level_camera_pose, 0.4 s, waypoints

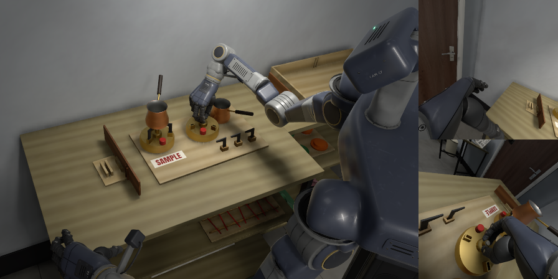R 58 976 1206, 0 100 0, -60 0 -80, 8, tips 15 36 124, 24 60 125, 6 59 125, -10 40 64, -21 39 57. L -188 783 525, -4 62 78, 97 20 -11, 96, tips 15 12 123, 21 -106 124, 4 -106 125, -13 -107 122, -28 -104 102. Base. Camera 1052, 5 67 74, 100 -8 0
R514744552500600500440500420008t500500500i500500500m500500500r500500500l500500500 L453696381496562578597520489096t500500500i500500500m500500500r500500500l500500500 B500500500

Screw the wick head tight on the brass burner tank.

R515745551501600501401501483000t502509497i499496499m500494498r500500495l501501497
